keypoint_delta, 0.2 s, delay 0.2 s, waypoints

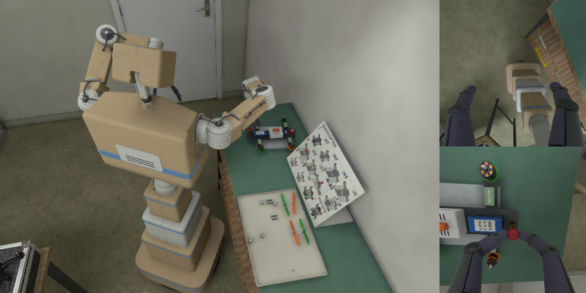R 155 1199 1184, 0 100 0, -100 0 -7, 16, tips 0 -16 146, 0 17 146. L -295 1013 1251, 0 100 0, 94 0 -33, 126, tips 0 75 146, 0 -74 147. Base. Camera 1293, -1 75 66, 100 1 0

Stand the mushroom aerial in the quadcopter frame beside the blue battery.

R501496500508500500488500497t500494500i500504500 L500501500500500501500500501 B500500500
